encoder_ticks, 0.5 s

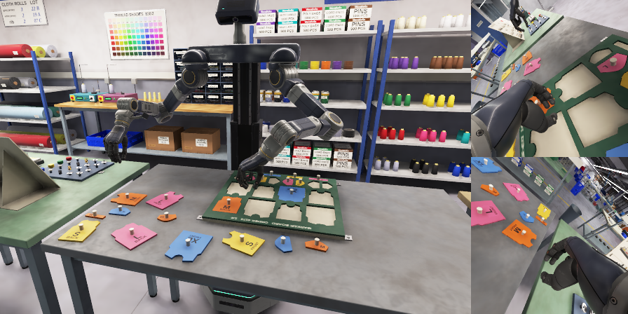R joints 98 51 -82 103 54 -67 -3, 432 -419 121, 0 -1 -100, 100 0 0, 22, tips 15 28 124, 23 65 125, 6 66 125, -10 40 66, -22 39 60. L joints 52 53 -81 83 86 -76 -65, 459 146 72, -1 1 -100, -1 100 1, 16, tips 15 -32 123, 24 -64 125, 6 -63 124, -9 -40 63, -21 -39 56. Torso joints 665. Base. Camera 1390 342 513, -91 -25 -33, -26 97 -1
3167,2625,1110,3223,2659,1287,2015,22,15,28,124,23,65,125,6,66,125,-10,40,66,-22,39,60,2635,2654,1127,2987,3022,1178,1305,16,15,-32,123,24,-64,125,6,-63,124,-9,-40,63,-21,-39,56,665,0,0,2048

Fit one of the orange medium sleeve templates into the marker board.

3168,2623,1109,3222,2659,1288,2014,22,15,29,124,23,65,125,6,66,125,-10,40,66,-21,39,60,2414,2652,1160,2922,2797,1401,1771,22,15,-28,124,24,-66,125,6,-66,125,-10,-40,66,-21,-39,60,666,0,0,2048
